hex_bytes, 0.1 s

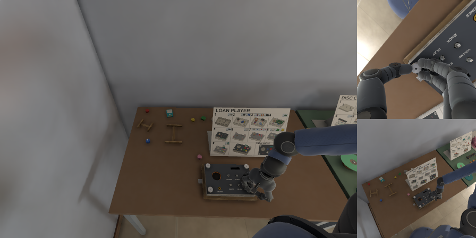R 360 864 313, -1 100 0, -65 0 76, 11, tips 0 -21 158, 15 12 161, -15 15 162. Base. Camera 923, 0 74 68, 100 0 0

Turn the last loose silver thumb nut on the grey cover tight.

8008008007FD807A4AFFF800800800800800800800800800800800800
